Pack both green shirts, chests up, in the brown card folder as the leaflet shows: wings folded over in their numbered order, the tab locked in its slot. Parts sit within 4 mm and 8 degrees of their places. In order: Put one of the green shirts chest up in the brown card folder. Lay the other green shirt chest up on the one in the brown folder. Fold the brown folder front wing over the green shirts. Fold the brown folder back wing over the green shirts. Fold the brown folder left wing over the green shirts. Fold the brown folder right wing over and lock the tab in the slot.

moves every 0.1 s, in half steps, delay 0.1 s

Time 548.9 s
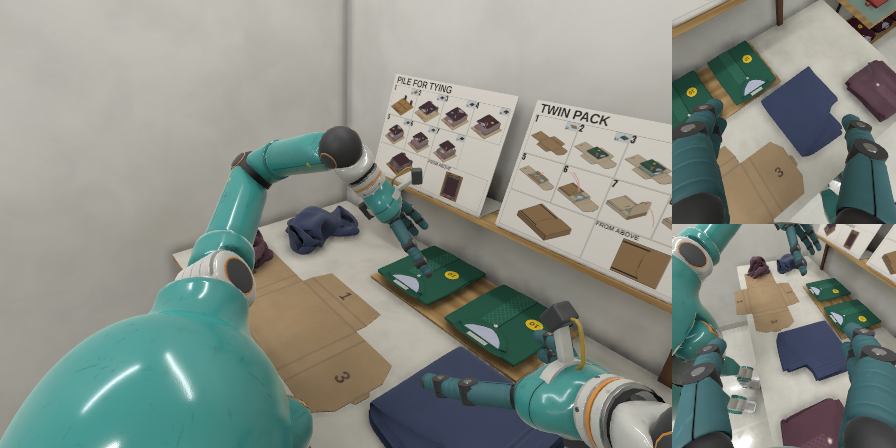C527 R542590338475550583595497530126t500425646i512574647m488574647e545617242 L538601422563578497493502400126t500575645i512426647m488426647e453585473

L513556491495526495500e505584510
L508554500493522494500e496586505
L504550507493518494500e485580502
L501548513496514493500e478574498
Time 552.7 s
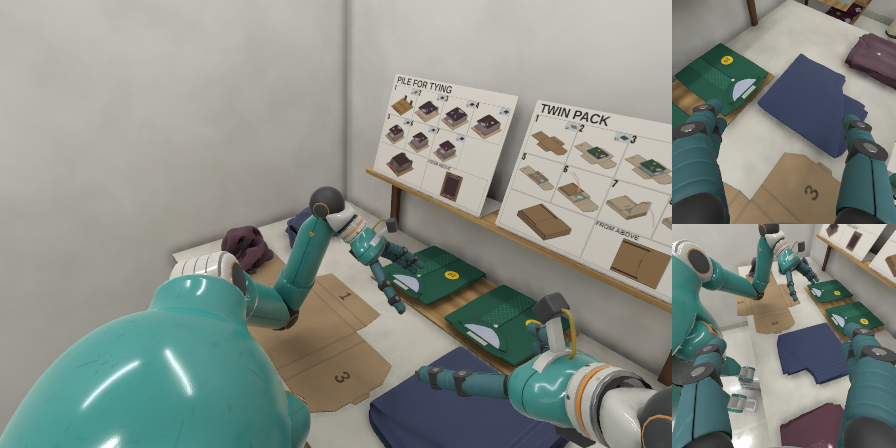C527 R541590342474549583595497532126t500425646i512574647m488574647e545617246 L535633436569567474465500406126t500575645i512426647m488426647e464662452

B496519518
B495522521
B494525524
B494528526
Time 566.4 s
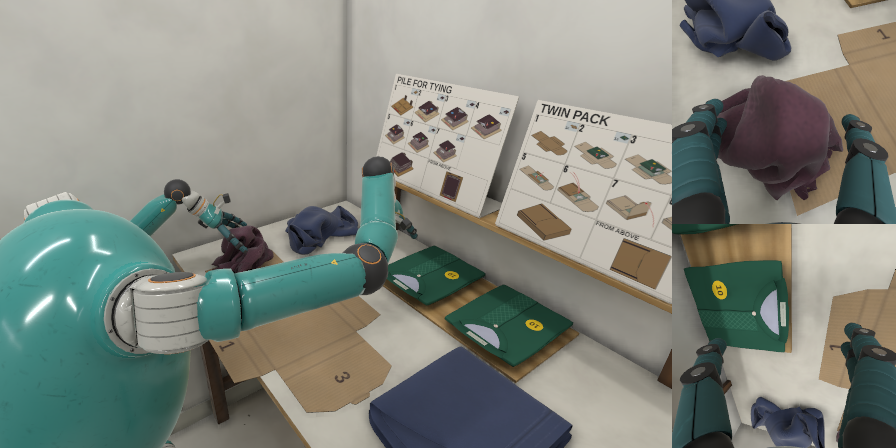C527 R536646493521597515421525444126t500425646i512574647m488574647e510610415 L425667546566573516524500403126t500575645i512426647m488426647e331666508

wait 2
Lt500497500i500503500m500503500
Lt500489500i500511500m500511500
Lt500488500i500512500m500512500
Lt500489500i500511500m500511500
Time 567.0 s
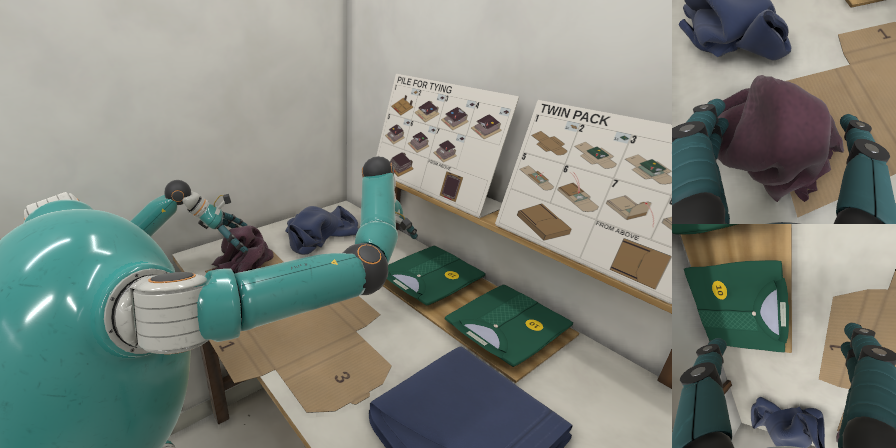C527 R536646493521597515421525444126t500425646i512574647m488574647e510610415 L425667546566573516524500403124t500571646i512430647m488430647e331666508

Lt500492500i500511500m500511500
Lt500494500i500511500m500511500
Lt500495500i500511500m500511500
Lt500494500i500511500m500511500
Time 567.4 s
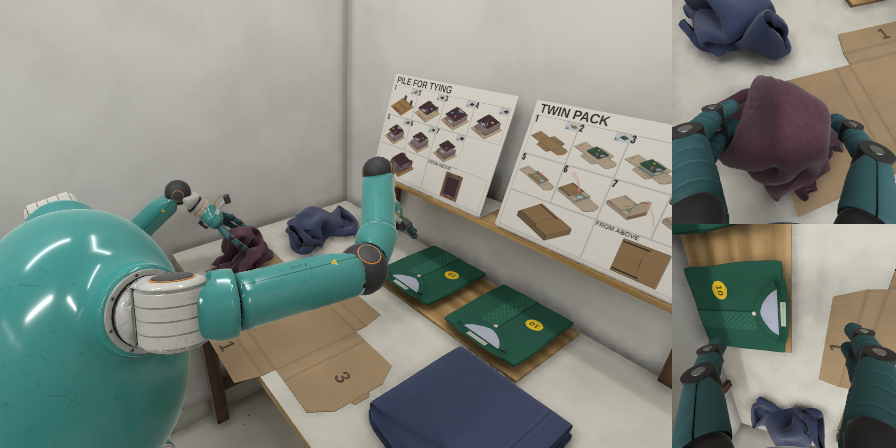C527 R536646493521597515421525444126t500425646i512574647m488574647e510610415 L425667546566573516524500403097t500559646i512445647m488445647e331666508

Lt500493500i500511500m500511500
Lt500492500i500511500m500511500
Lt500492500i500504500m500504500
Lt500491500i500505500m500505500
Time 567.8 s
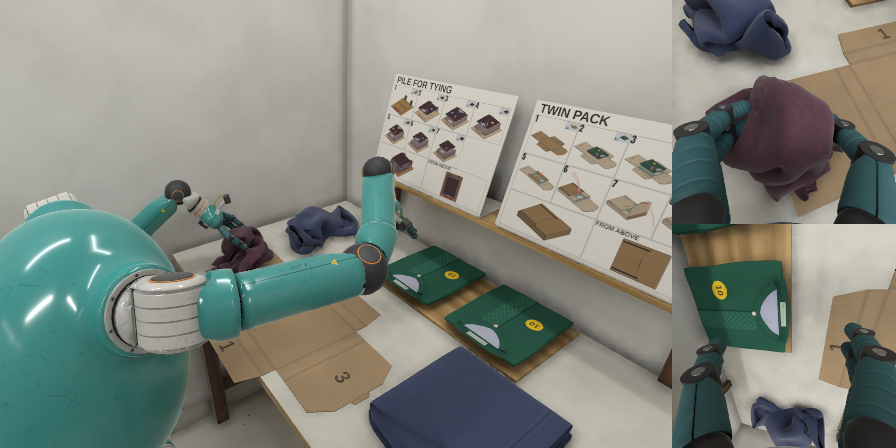C527 R536646493521597515421525444126t500425646i512574647m488574647e510610415 L425667546566573516524500403077t500551646i512457647m488457647e331666508

Lt500491500
Lt500501500i500502500m500502500
Lt500493499i500510499m500510499
Lt500485497i500516497m500516497
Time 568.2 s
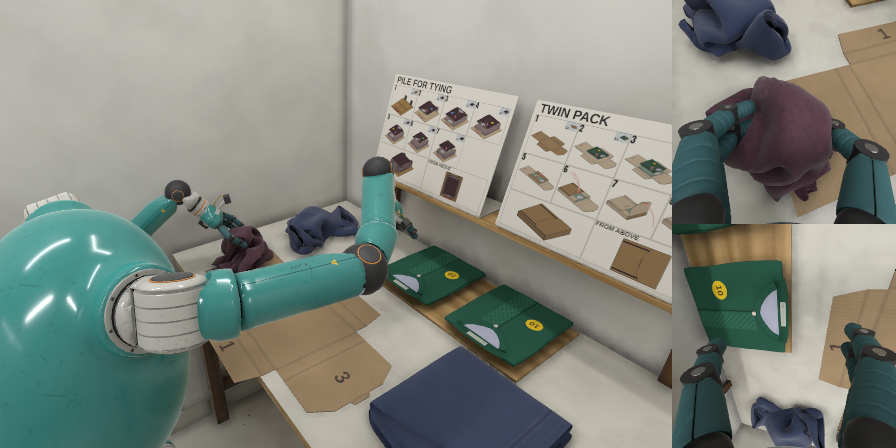C527 R536646493521597515421525444126t500425646i512574647m488574647e510610415 L425667546566573516524500403064t500543646i512461647m488461647e331666508

Lt500480497i500518497m500518497
Lt500484497i500514497m500514497
Lt500493499i500509499m500509499
Lt500499501i500505501m500505501
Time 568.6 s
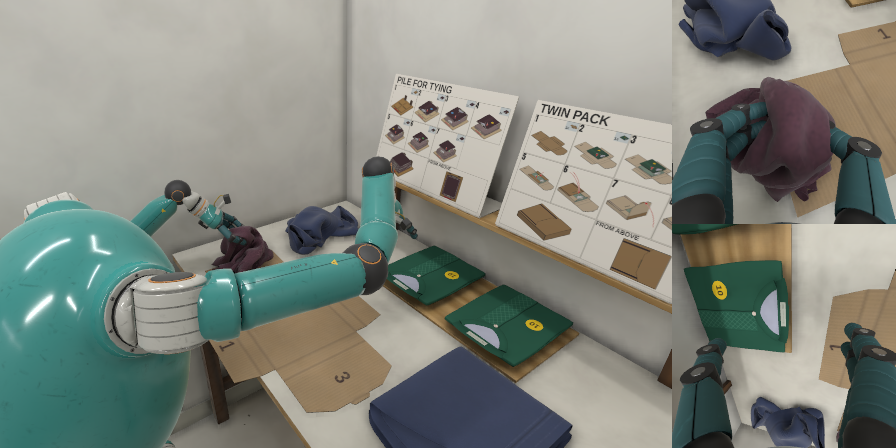C527 R536646493521597515421525444126t500425646i512574647m488574647e510610415 L425667546566573516524500403031t500526643i512478644m488478644e331666508

Li500502502
Lt500502502i500500502m500501502
Lt500501501i500501501m500501501
hold
Lt500499500i500502500m500502500
